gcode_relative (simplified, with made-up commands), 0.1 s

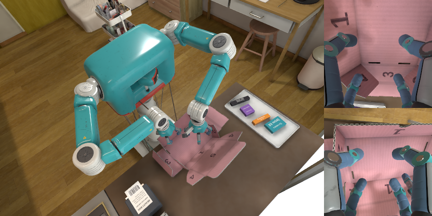R 373 -87 872, 3 20 -98, 68 72 16, 58, tips 0 -36 123, 36 0 123, 0 35 123, -35 0 123. L 457 19 844, 2 0 -100, -69 -72 -2, 80, tips 0 47 123, 47 0 123, 0 -46 123, -46 0 123. Base. Camera 741 -309 1739, -49 28 -82, 66 74 -14

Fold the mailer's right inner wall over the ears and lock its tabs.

T1 G91 G1 X-14.4 Y15.0 Z-7.3 A3.7 B-3.8 C0.6 S57.7
T2 G91 G1 X0.2 Y-0.4 Z-6.2 A0.2 B-0.1 C0.0 S79.9
